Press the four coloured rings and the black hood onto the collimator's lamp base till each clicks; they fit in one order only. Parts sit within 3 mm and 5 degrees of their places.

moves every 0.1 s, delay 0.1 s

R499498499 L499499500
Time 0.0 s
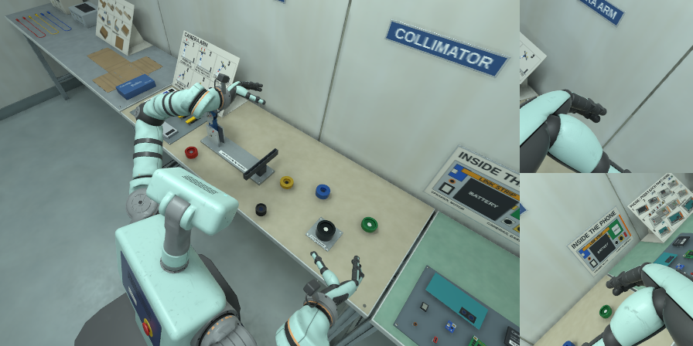C551 R543655318500526596598520494080t513490603i518589604m503589605e535683220 L502628434596527503508484402081t513510603i518411604m503411605e410654440

R498496499 L498496499
R497490498e497490497 L497489498e498491498
R497482498501500499500e493481494 L496481497501500499500e494482495
R496477497e491475493 L495475496e493477494
R496474497e493472495 L496473498e496476494
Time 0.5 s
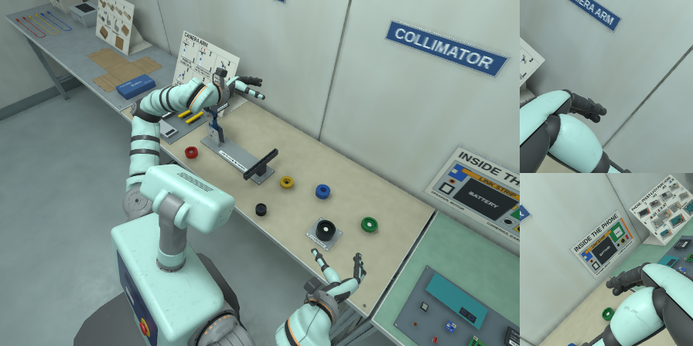C551 R542650317500526597598520494080t513490603i518589604m503589605e533679218 L501623433596526503508485402081t513510603i518411604m503411605e408650439

R498475499e493471495 L498475500e497476495
R500477501e492471494 L500478500e496476495
R499478501e493472495 L500479501e496477495
R499479499e493474495 L499480500e496479495
R499482499e494478495 L499483500e496481496
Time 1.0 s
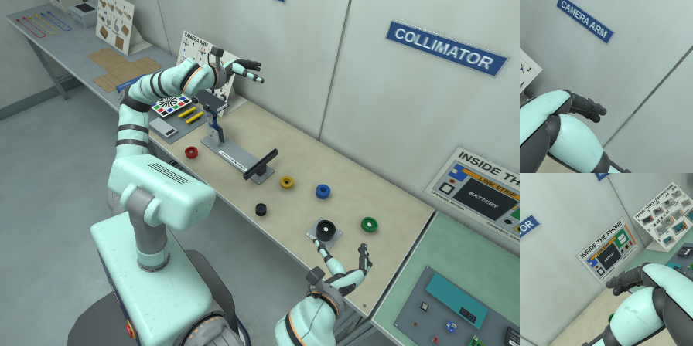C551 R542636317500526597598520495080t513490603i518589604m503589605e529663216 L501609433596527503508484402081t513510603i518411604m503411605e406636436

R499483500e495478496 L499482500e497481496
R499481500e494476496 L499481500e498481496
R499482500e495477496 L499482500e498482497
R500481500e495475496 L499482500e497480496
R500479500e494473496 L500480500e497478496
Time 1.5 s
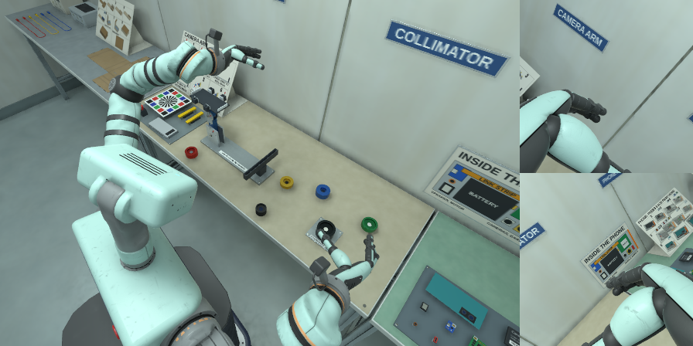C551 R542627317500525597598520495080t513490603i518589604m503589605e526651213 L501600433596526503508484402081t513510603i518411604m503411605e404625433

R499480500e495473497 L500481501e498479496
R500482500e495474497 L500483501e498480496
R501486500e495477496 L501487501499500500500e497481497
R500492501499500501500 L501493502e499488498
R500498501 L500498501
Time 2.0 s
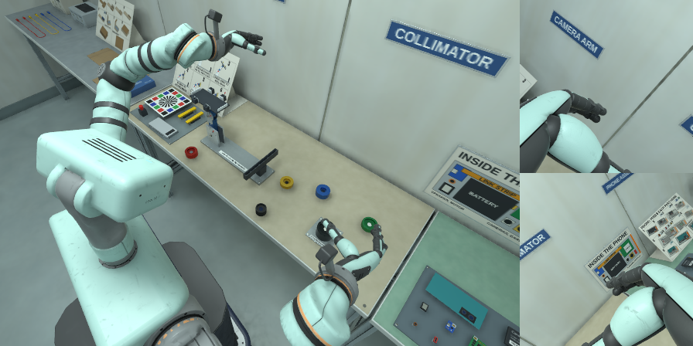C551 R543618317500526597598520495080t513490603i518589604m503589605e522637211 L502591433596527503508484402081t513510603i518411604m503411605e402613431

hold
hold
hold
hold
R497497498 B500503503
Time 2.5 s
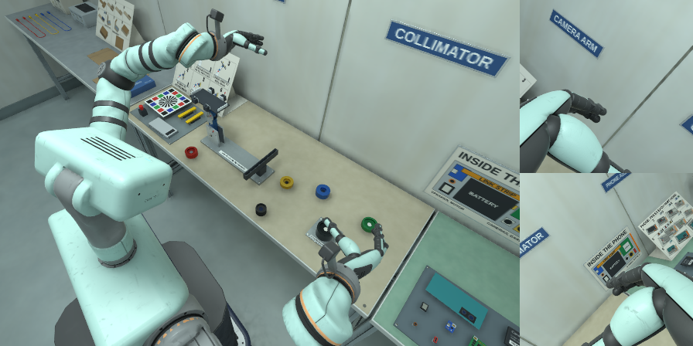C551 R543619318500527596598521494080t513490603i518589604m503589605e522636211 L503592434596527503508483402081t513510603i518411604m503411605e402612431

B501511514
L497499502500500500500 B502523530
B503536545
B504545557
B504550563
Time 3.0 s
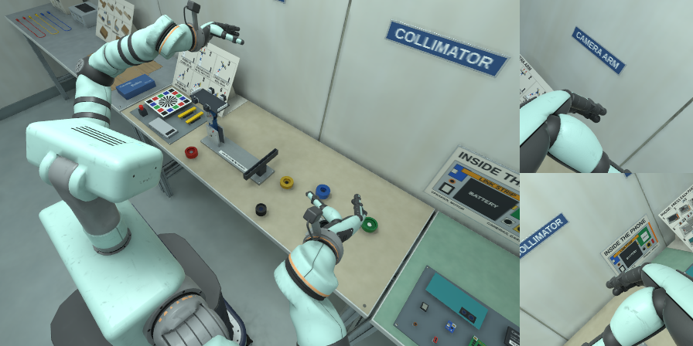C551 R535619339489526596598521505080t513490603i518589604m503589605e525634228 L482591450595527514519484403081t513510603i518411604m503411605e385612437

B503552565
B503549562
B503543555
B502534543
B502522528
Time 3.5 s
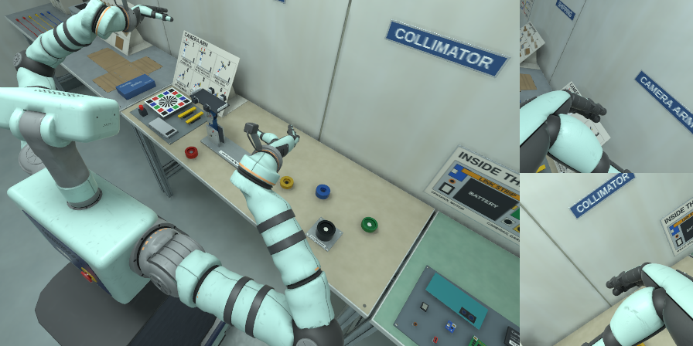C551 R506618385468527591594520527080t513490603i518589604m503589605e524636274 L429592481590527535540483410081t513510603i518411604m503411605e339612444

B501509512
hold
hold
hold
hold
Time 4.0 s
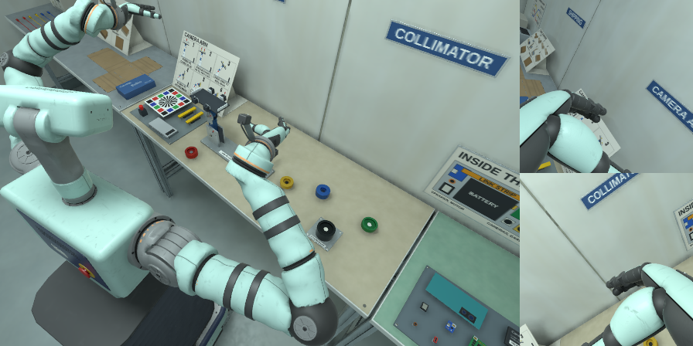C551 R504619390465526590593521530080t513490603i518589604m503589605e522636284 L423591483588527538543484411081t513510603i518411604m503411605e330612445

hold
hold
hold
hold
R509503496499501500500t500502501i500498501m500497500
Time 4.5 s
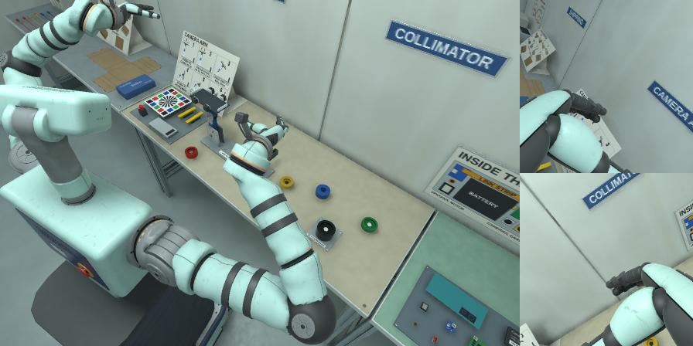C551 R502618391465527590593521530080t513490603i518589604m503589605e522636284 L422592484588527538543484411081t513510603i518411604m503411605e329612445

R518508495499503499500t500504501i500497501m500498500
R527513494498505499500t500518504i500488503m500494501
R534516493497506499500t500502501i500498501m500497500
R539520491497507498500m500498500
R542523491496508498500
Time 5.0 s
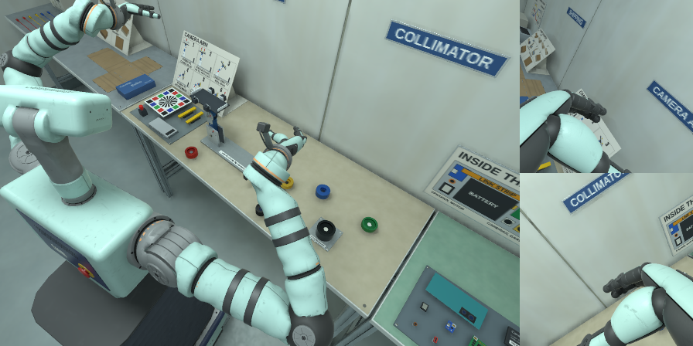C551 R517626388472530591595520522072t513499606i518583606m503585606e522644281 L422592484589527538543484411081t513510603i518411604m503411605e329612445

R542523491496509498500
R542524491496509498500
R541525491496508498500
R540526492496508498500
R539528492496508498500
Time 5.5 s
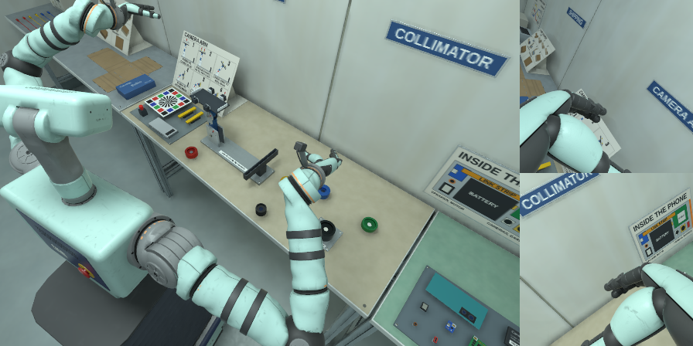C551 R541640383487538592598518507078t513494604i518584606m503585605e519656277 L422592484588527538543484411081t513510603i518411604m503411605e329612445

R539529492497509498500
R538529493497509498500
R537530493496508498500
R536532493496508498500
R535534494496509498500
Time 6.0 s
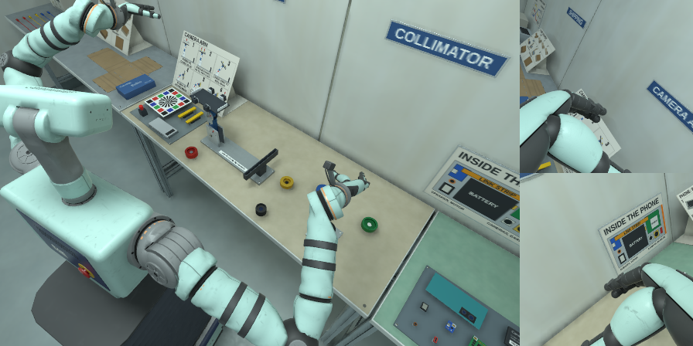C551 R564658379502544590598515491078t513494604i518584606m503585605e518664277 L422592484588527538543484411081t513510603i518411604m503411605e329612445

R534535494496509498500
R532536495496508497500
R530538495497508498500
R528539496497508498500
R526541497496508498500
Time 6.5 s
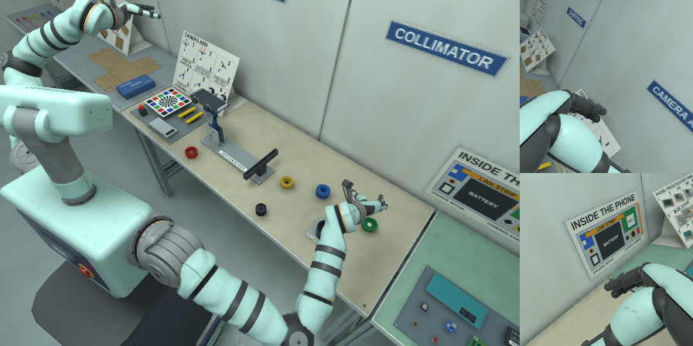C551 R583680376516550585596511475078t513494604i518584606m503585605e517673281 L422592484588527538543484411081t513510603i518411604m503411605e329612445

R523542497496509498500
R520543498497509497500
R517545499497508497500
R514546500496508498500e493525522
R511546500496508498500e492524523
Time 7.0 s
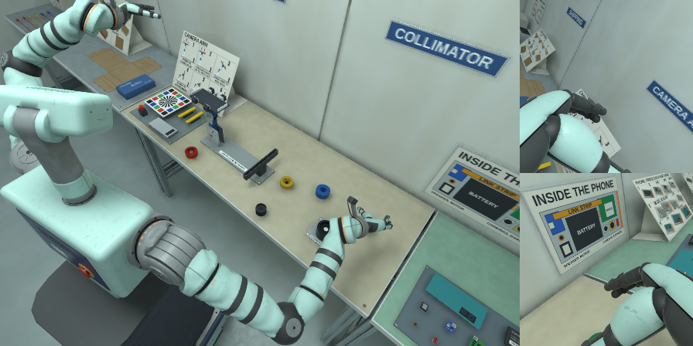C551 R596707375530556577592505461078t513494604i518584606m503585605e515687291 L422592484588527538543484411081t513510603i518411604m503411605e329612445

R507541501497508498500e491523523
R503534502498507498500e491519521
R501525501499505498500
R500515501499503499500
R499507500
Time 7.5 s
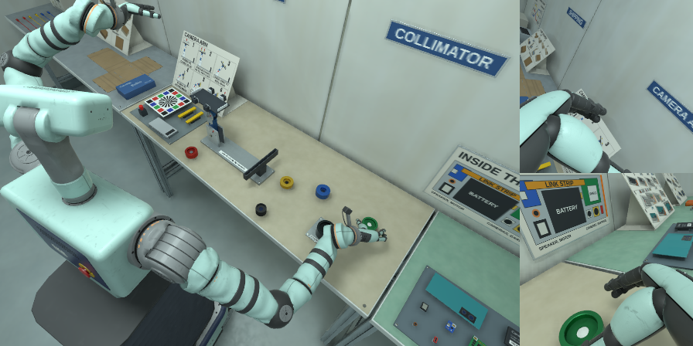C551 R599727375540558571587501451078t513494604i518584606m503585605e510698301 L422592484588527538543484411081t513510603i518411604m503411605e329612445

hold
hold
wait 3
R499496499
R499495499
hold
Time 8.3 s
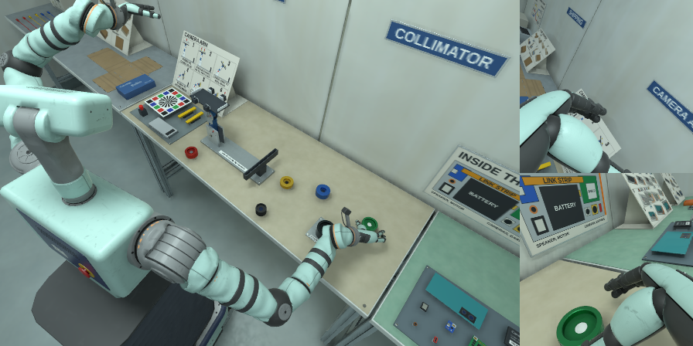C551 R599728375540559570587500450078t513494604i518584606m503585605e510699303 L422592484588527538543484411081t513510603i518411604m503411605e329612445

hold
R501505504t500501500i500502499m500499500
R503511510t500505500i500498500m500495500
R504512512i500498500
R505511511t500504500i500500499m500495500
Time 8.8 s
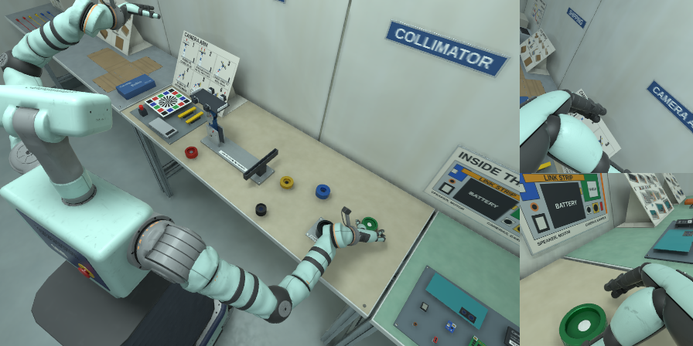C551 R600730378540559570587500450075t513495605i518583606m503584605e510700306 L422591484588527538543484411081t513510603i518411604m503411605e329612445

R504507508t500504500m500495500
R502501505t500504500i500503498m500495500
R500498502t500504500i500506498m500495500
R499498500t500504500i500508498m500495500
Rt500504500m500495500
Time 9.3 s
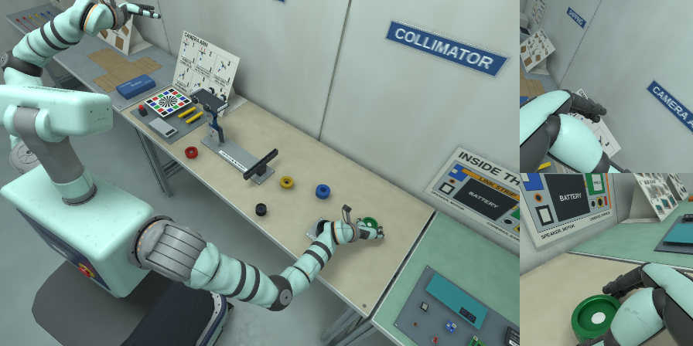C551 R602734382540559570587500450063t513502605i517579607m504576605e511700312 L422592484588527538543484411081t513510603i518411604m503411605e329612445

Rt500504500m500495500
Rt500504500m500495500
Rt500504500m500500499
R499498500t500501500m500499500
Rt500510500i500493502m500496499
Rt501521498i500486503m500492499
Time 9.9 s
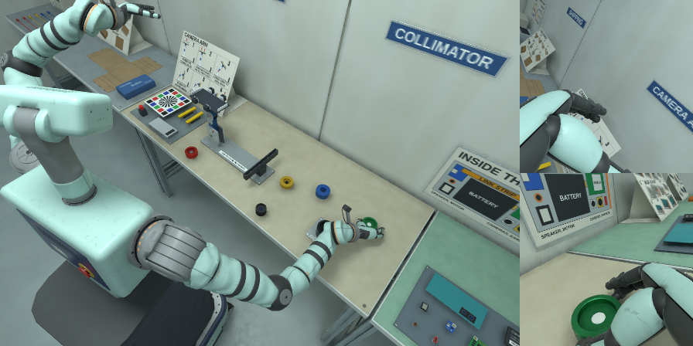C551 R602734382540559570587500450061t513506605i518587605m504572605e511700312 L422592484588527538543484411081t513510603i518411604m503411605e329612445

Rt502528495i500481503m500489498
Rt501525496
Rt501524495i500489500m500483497
Rm501482497
Rt500525494
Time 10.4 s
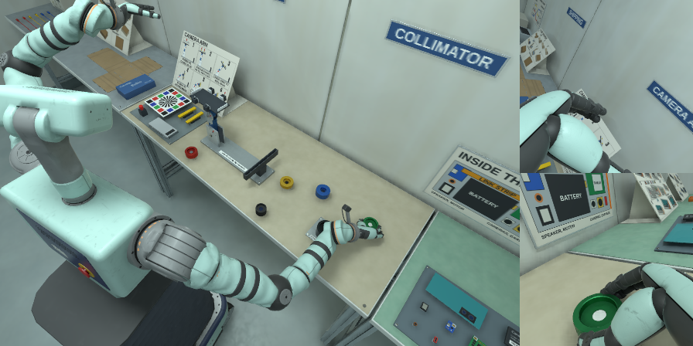C551 R602734382540559570587500450049t514511605i518573608m503573605e511700312 L422592484588527538543484411081t513510603i518411604m503411605e329612445

Rm501482497
hold
R499495499
R499488499
R496478499
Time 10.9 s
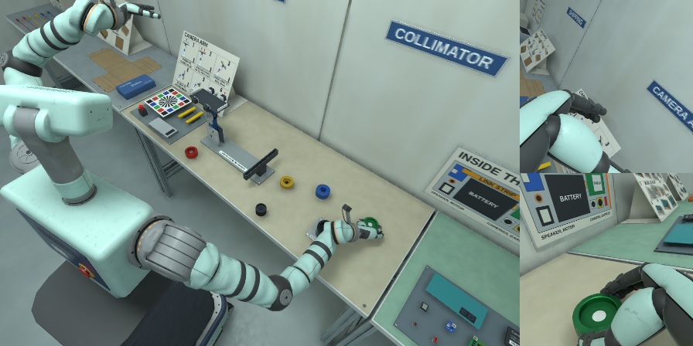C551 R602733382540559570587500450049t513511605i518573608m503573606e511700312 L422592484588527538543484411081t513510603i518411604m503411605e329612445

R492469498e503495488
R481466496e499498483
R466470494e490505478
R456477493e483511478
R450486493e478515480
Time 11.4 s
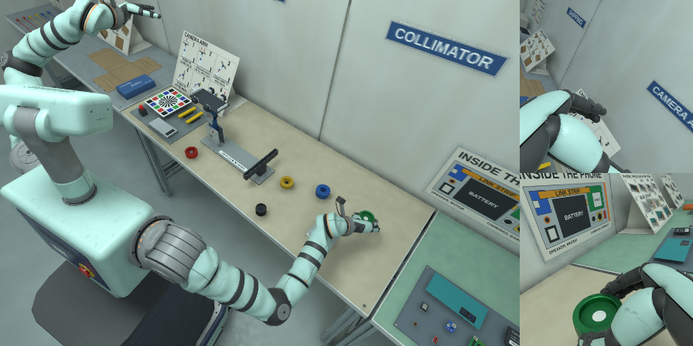C551 R591718380541559570586500450049t513511605i518573608m503573606e509700303 L422591484588527538543484411081t513510603i518411604m503411605e329612445

R448493492e474516481
R447497492e472516483
R453500493e473515487
R463504494e477512490
R475506496e484507493
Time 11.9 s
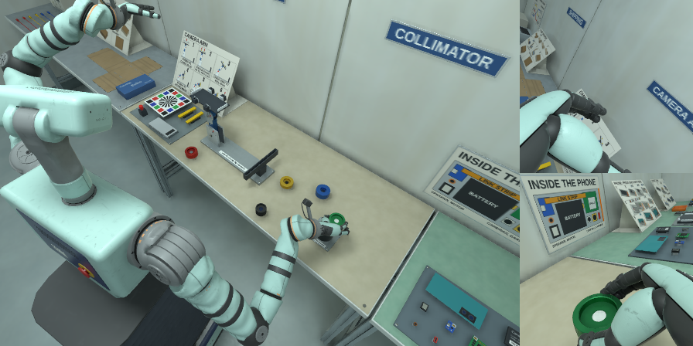C551 R564717376541559570586500450049t513511605i518573608m503573606e495708293 L422592484588527538543484411081t513510603i518411604m503411605e329612445

R486507498500500500500e491504497
R494505499
hold
hold
hold
R499499499499500500500
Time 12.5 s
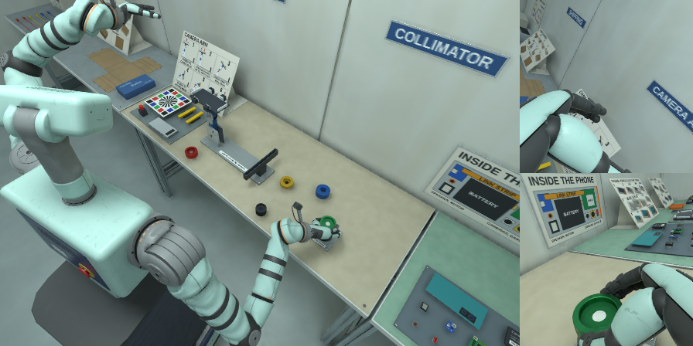C551 R559720375541559570586500450049t513511605i518573608m503573606e490710291 L422592484588527538543484411081t513510603i518411604m503411605e329612445

R500502499496500501500
R500504500496500501500
R500505500
R499506499500499500500
R499507498500497500500
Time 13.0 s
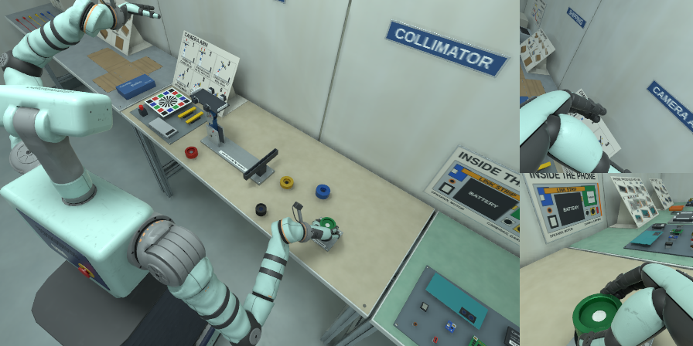C551 R559723375540562567587499450049t513511605i518573608m503573606e490711292 L422592484588527538543484411081t513510603i518411604m503411605e329612445

R500506499500496500500
R500505500500495500500
R500503499500495501500t498525494
R500503499500495501500m500484497
R500503499500495501500i499491500m500485498
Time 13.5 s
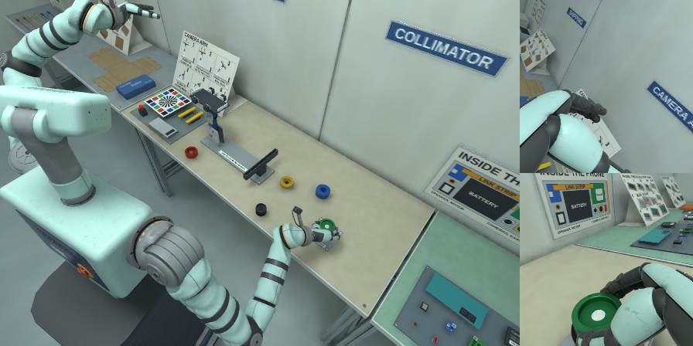C551 R559724375535562570590498457049t515511605i518573608m504572605e491708288 L422591484589527538543484411081t513510603i518411604m503411605e329612445

R500502500500495501500
R500502500500496501500
Rt496525494m500484497
hold
hold
R500499500t497513498i500495500m500492499
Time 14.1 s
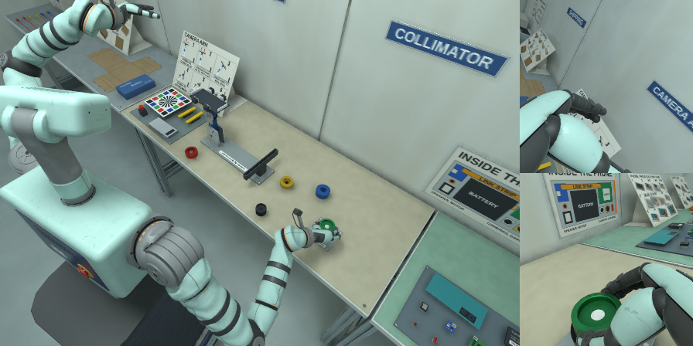C551 R559725375532562571592498461049t515511605i517573607m504572605e492706286 L422592484589527538543484411081t513510603i518411604m503411605e329612445

R500498500t501500500i501500500m500500501
Rt500499500i500501500m500501500
Rt500499500i500502500m501502500
Rt500499500i500502500m500502500
Rt500498500i500503500m500503500
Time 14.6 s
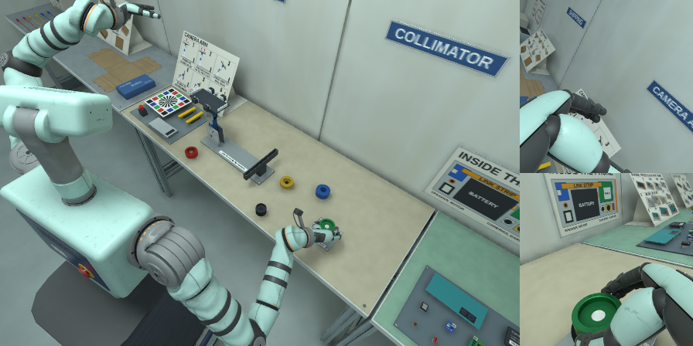C551 R559724375531563572592498462054t515509605i518576607m504575605e493706285 L422592484588527538543484411081t513510603i518411604m503411605e329612445

Rt499488499i500507499m500508500
Rt498484499i500509498m500511500
R498494498t498487500i500509498m500508500
R497489495
R496482491500499500500i500504499
R492477491501498500500
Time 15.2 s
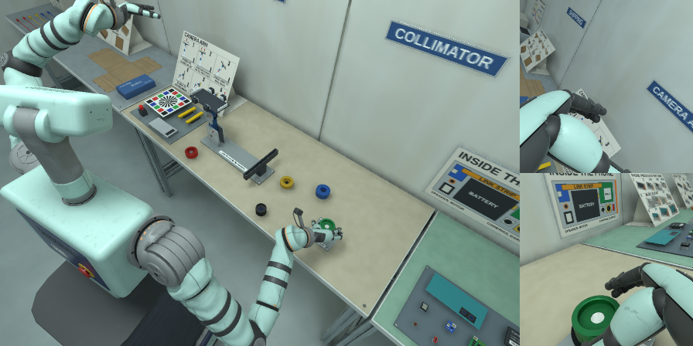C551 R559722374530563572593499462080t513493604i518587605m504585605e493705284 L422592484588527538543484411081t513510603i518411604m503411605e329612445

R480479501501495500500e501494492
R467485514501493500500
R459490523501492500500i500499500e496508507
R455494526501491500500i500497501e495510511
R454496526501491501500i500497501e492512512
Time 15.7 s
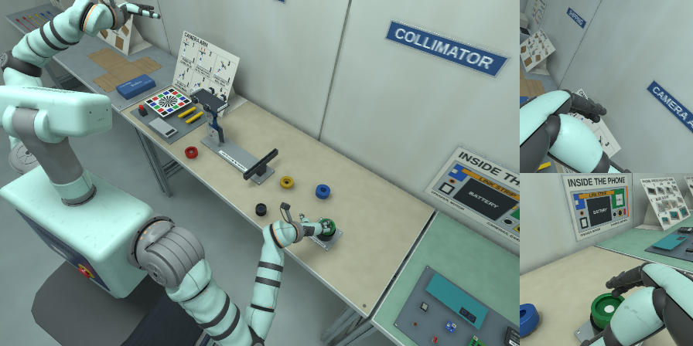C551 R545714378523562575596499471080t513493604i518588605m504585605e492705282 L422591484588527538543484411081t513510603i518411604m503411605e329612445

R453496525501491501500e491512514
R452497524501490500500e490513516
R452497524501490501500e489513517
R453497525502491501500e490513520
R453498526502491501500e489512521
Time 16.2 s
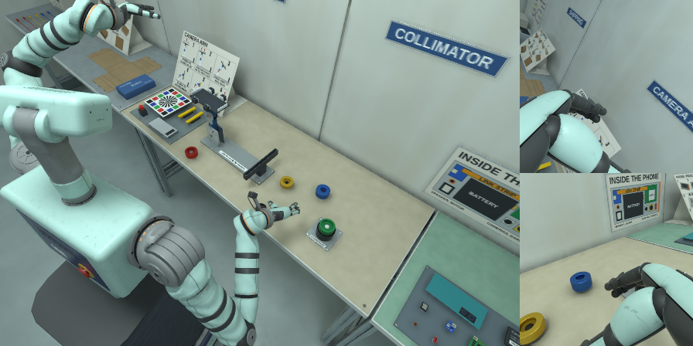C551 R519712392509561579599500488079t513493604i518585606m504585605e486712291 L422592484588527538543484411081t513510603i518411604m503411605e329612445

R453498526501490501500e489512524
R455497526501490500500e489510525
R456498528501491500500e490510527
R456499530501491501500e490508530
R457499531501490501500e491507531
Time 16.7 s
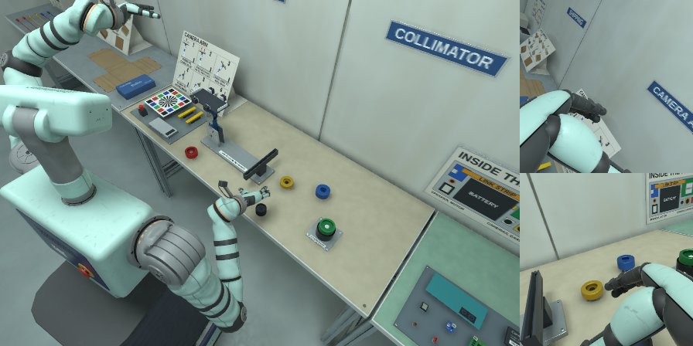C551 R493712408496559581600500505079t513493604i518585606m504585605e479719305 L422592484588527538543484411081t513510603i518411604m503411605e329612445

R459498532501490501500e492505532
R461499534502490501500e492503533
R461500535502490501500e493501534
R463500536501490501500e495498535
R464500537501490501500e496496536
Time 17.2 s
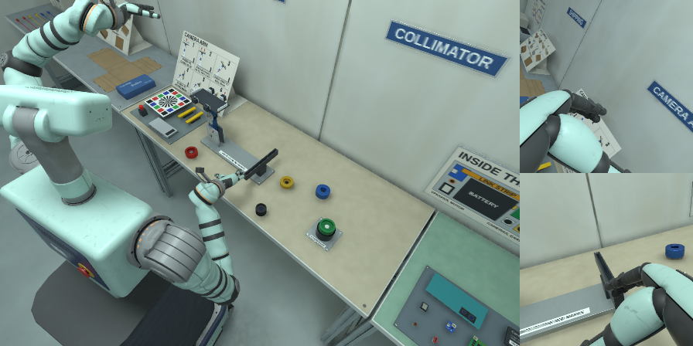C551 R470712427481557580597501523079t513493604i518585606m504585605e474722323 L422592484588527538543484411081t513510603i518411604m503411605e329612445

R464502538501490501500e496494536
R465504539501490501500e496492536
R466505538501490501500e497490535
R466507537502490501500e497489534
R466510536502491501500e496488533
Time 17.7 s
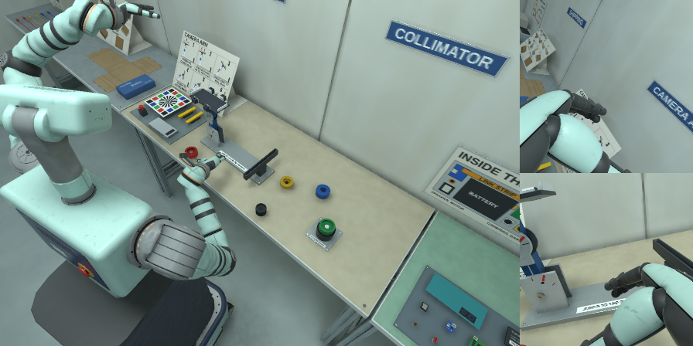C551 R449714449466556576592501540079t513493604i518585606m504585605e470718343 L422592484588527538543484411081t513510603i518411604m503411605e329612445

R467513535501491501500e494486532
R472516529501492501500e495487526
R479518521501493501500
R488517513500495500500
R495513506500496500500
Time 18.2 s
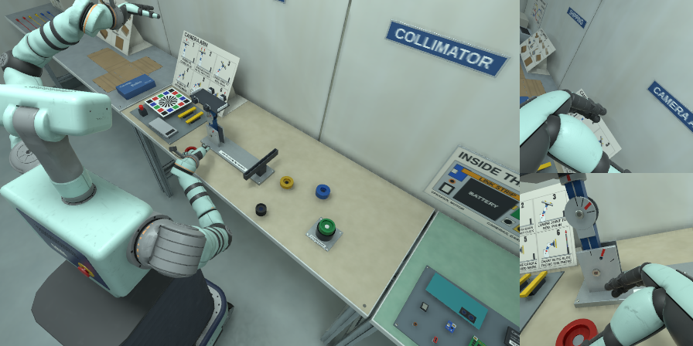C551 R431722467454553571584501554079t513493604i518585606m504585605e467711359 L422592484588527538543484411081t513510603i518411604m503411605e329612445

R499507501
hold
hold
hold
hold
hold
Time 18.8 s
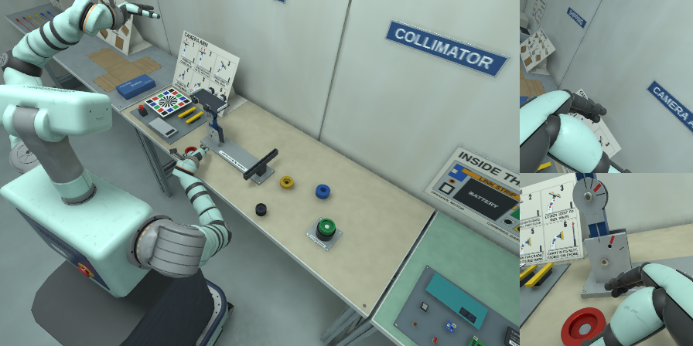C551 R430726469452554569582501557079t513493604i518585606m504585605e467711360 L422592484589527538543484411081t513510603i518411604m503411605e329612445

hold
R501499498
hold
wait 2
R498505503501501500500t500505500i500497500m500494500
R494512507e496494510
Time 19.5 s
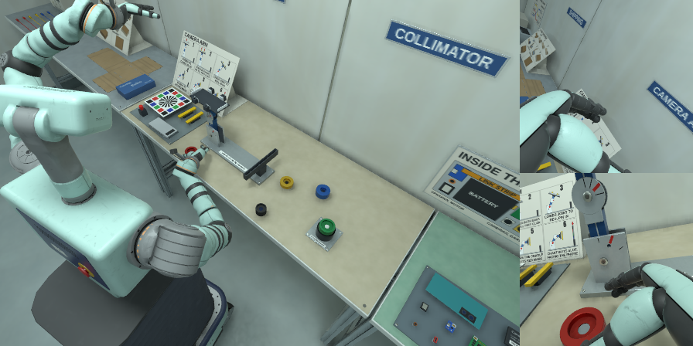C551 R430727469452553569582501557079t513493604i518585606m504585605e467711360 L422592484589527538543484411081t513510603i518411604m503411605e329612445

R492514509501501500500i500497500e499490515
R493513509t500504499i500497499m500495500e499489516
R495507507t500505500i500497500m500495500e499490513
R497501504t500505500i500496500m500495500e499492510
R498499501t499506500i500495500m500495500e500495505
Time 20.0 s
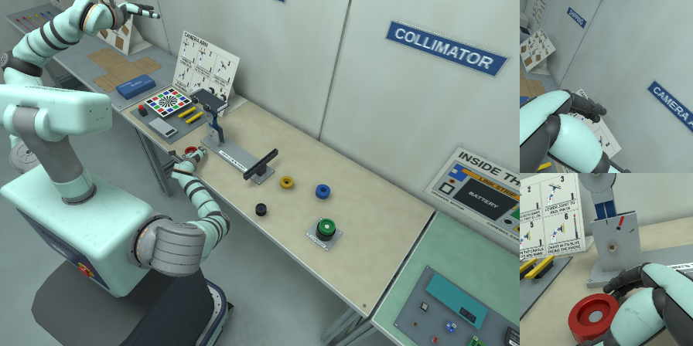C551 R426734474453553571583500556064t513501604i518579605m504576605e466706366 L422592484588527538543484411081t513510603i518411604m503411605e329612445

Rt500505500i500496500m500495500
Rt500505500i500496500m500495500
R501498499t500505500i500496500m500495500
Rt499500500i500496500m500501500
Ri500496500m500501500
Ri500496500
Rt500501500i500501500
Rt501512500i500494500m500496500
Rt502523498i500488499m500493499
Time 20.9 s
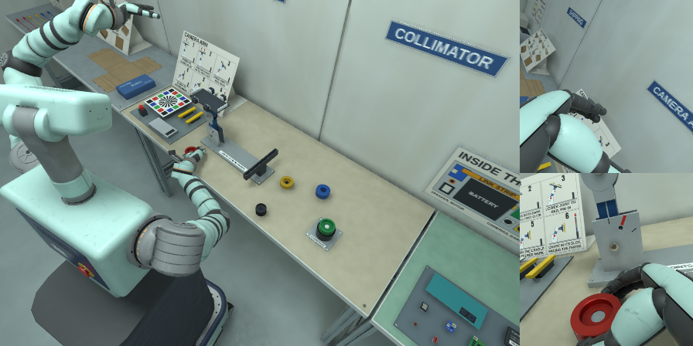C551 R426734474453553570583500556054t512505604i518571606m504572605e466705367 L422592484589527538543484411081t513510603i518411604m503411605e329612445

Rt502530495i500482498m500490499
Rt502528495m500490498
Rt502528494i499481497m500489498
hold
R500497499
R501491498e505497503
R503483496e509497502
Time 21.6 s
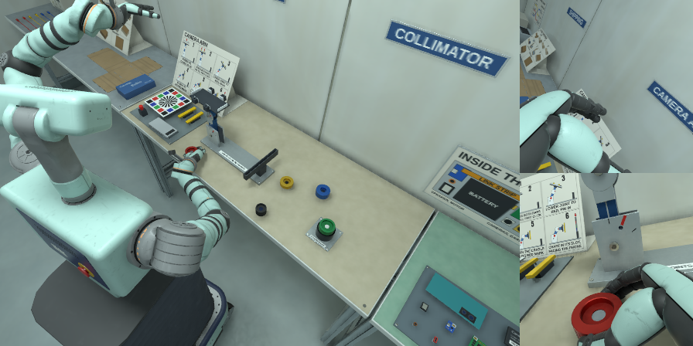C551 R426734474453553570583500556049t513509605i518570606m503571605e466705367 L422592484589527538543484411081t513510603i518411604m503411605e329612445

R509475492500503500500e509501497
R515468488500506500500e508504493
R521463482501508500500e509507488
R529463477501509500500e510509484
R535470473500509501500e511511479
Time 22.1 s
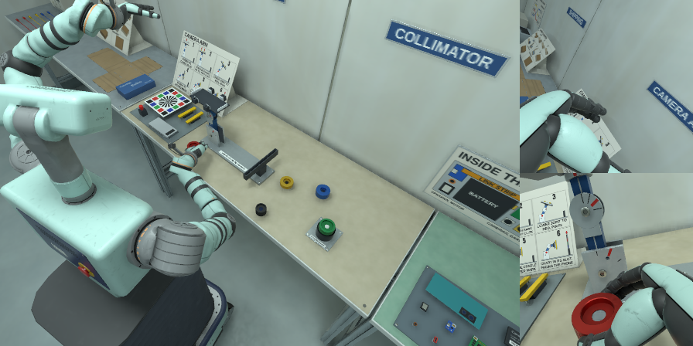C551 R432720469458553574587500549049t513509605i518570605m503571605e471707364 L422592484589527538543484411081t513510603i518411604m503411605e329612445

R540479469500510500500e513512476
R542485468500510500500e514512473
R543489467500510500500e513511471
R544492467501510499500e513509470
R544494467501510499500e514507470
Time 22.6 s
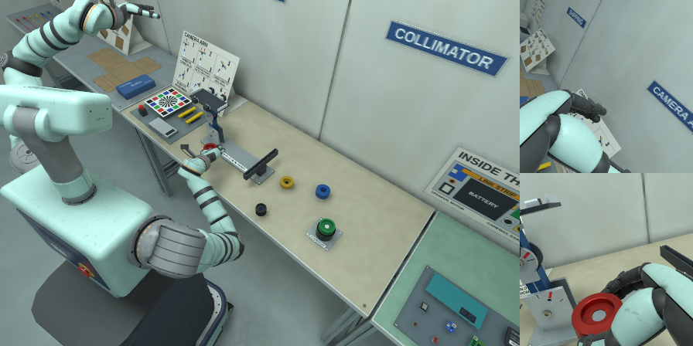C551 R454709453471553580594501533049t513509605i518570605m503571605e478714349 L422592484589527538543484411081t513510603i518411604m503411605e329612445

R544495466500510500500e513505470
R544496466500510500500e512504469
R544497467500510500500e512502469
R544497467500510500500e512500469
R544497466500510500500e512499469
